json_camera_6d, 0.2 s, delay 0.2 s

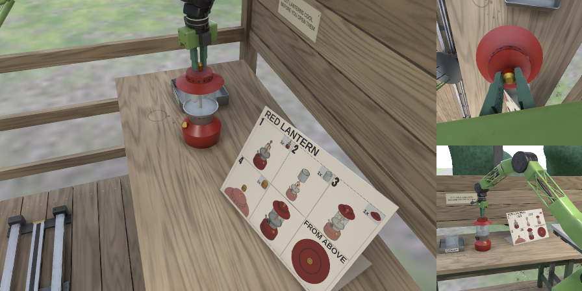R -60 -243 1059, 0 75 66, 77 -42 48, 22. Camera 800, 0 -75 -66
{"arm": {"position": [-0.060, -0.243, 1.059], "rotation": [-0.634, -0.514, 0.577, 0.773, -0.418, 0.477], "gripper": 0.022}}

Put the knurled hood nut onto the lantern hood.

{"arm": {"position": [-0.060, -0.239, 1.063], "rotation": [-0.239, -0.647, 0.725, 0.971, -0.156, 0.181], "gripper": 0.000}}
